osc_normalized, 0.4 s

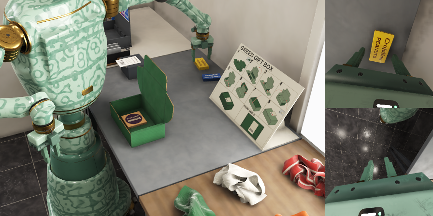R 324 -324 989, 1 1 -100, -1 100 1, 32. L 209 741 870, 1 -1 -100, 59 81 0, 77. Base. Camera 1243 -851 1903, -51 63 -59, 78 63 -1

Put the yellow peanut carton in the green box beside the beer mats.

[0.000, 0.000, 0.000, 0.000, 0.000, 0.000, 0.42, 0.008, 0.003, -0.213, 0.007, 0.008, 0.002, -0.28, 0.000, 0.000, 0.000]
